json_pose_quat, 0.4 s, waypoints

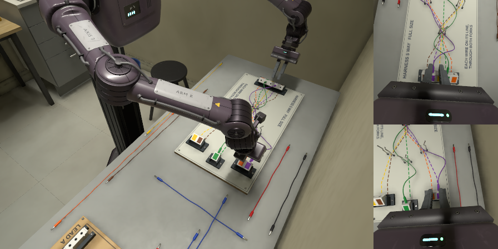R 624 -68 105, 5 49 -87, 100 -3 4, 15. L 544 398 104, 0 -50 -87, -100 1 0, 15. Base. Camera 735 -578 772, -39 55 -74, 82 57 -1
{"right": {"position": [0.624, -0.068, 0.105], "rotation": [0.162, -0.692, -0.677, -0.194], "gripper": 0.015}, "left": {"position": [0.544, 0.398, 0.104], "rotation": [0.182, 0.681, -0.686, 0.182], "gripper": 0.015}, "base": [0.000, 0.000, 0.000]}

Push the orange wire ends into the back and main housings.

{"right": {"position": [0.523, -0.194, 0.128], "rotation": [0.124, -0.699, -0.689, -0.146]}, "left": {"position": [0.464, 0.301, 0.128], "rotation": [0.137, 0.690, -0.698, 0.137]}}
